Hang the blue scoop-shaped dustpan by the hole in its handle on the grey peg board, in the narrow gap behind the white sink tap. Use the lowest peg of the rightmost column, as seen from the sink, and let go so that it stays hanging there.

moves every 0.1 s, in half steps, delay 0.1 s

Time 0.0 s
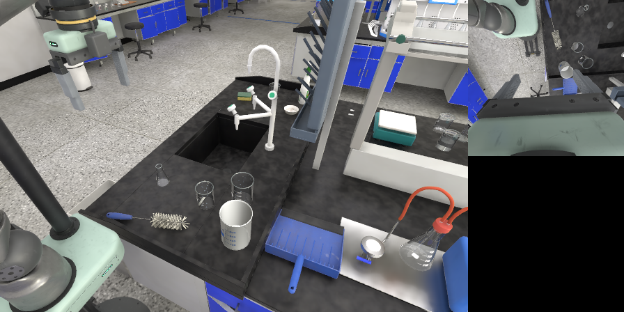C540 R435559374500600500544500590110e369547334

hold
R500494500
R500482500e500482500
R500466500e500464500
R500454500e501458501
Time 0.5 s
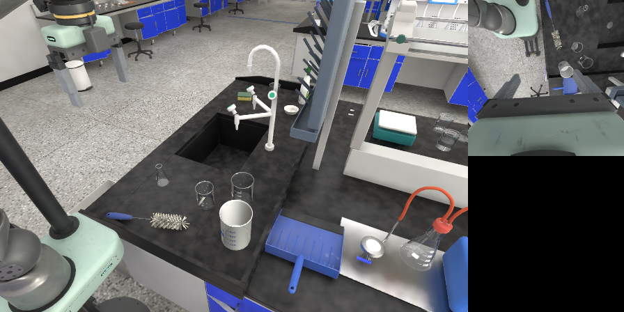C540 R435556374500600500544500590110e369546334

R500452500e503460503
R501456501e501460501
R500460500e500460500
R500468500e496460496
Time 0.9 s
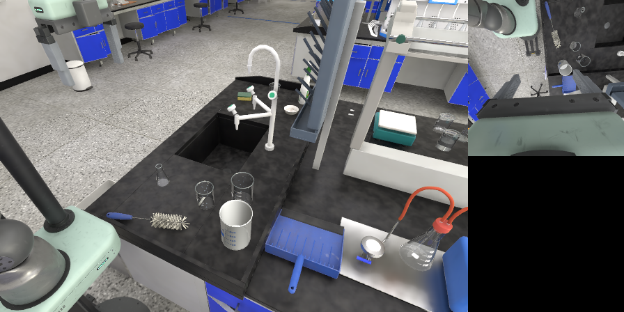C540 R435545374500600500544500590110e370536335

R500482500e491468495
Re494486497
hold
hold
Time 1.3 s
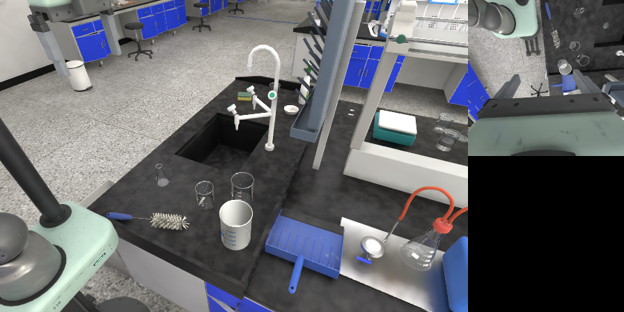C540 R435542374500600500544500590110e369530334

hold
hold
B501500503
B504500510
B508500519
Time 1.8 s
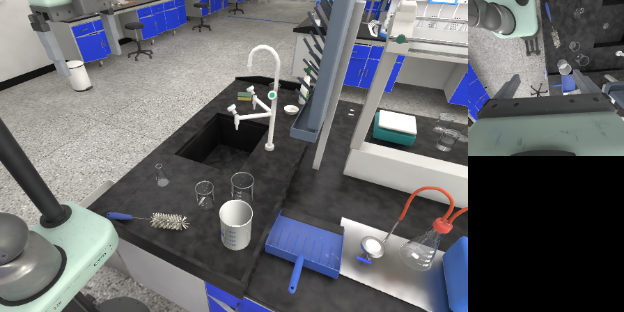C540 R435542374500600500543500590110e369530334

B511500528
B514499536
B518499544
B522499551
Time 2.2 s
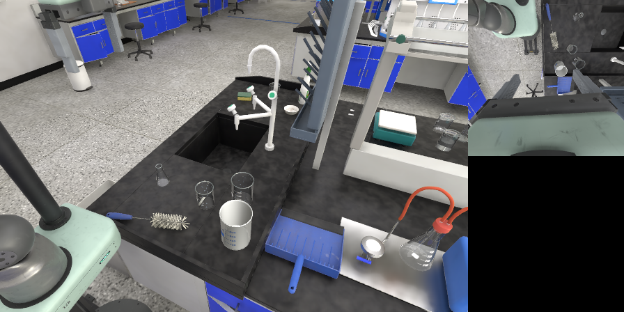C540 R436542379500600500535500594110e373530333

B525497557
B527495563
B529493569
R500500500 B531492573
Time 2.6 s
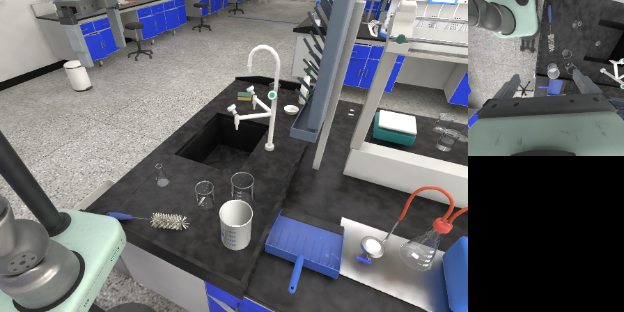C540 R437542386500600500517500599110e383530330

B533490576
B533487579
B533484580
B532482580
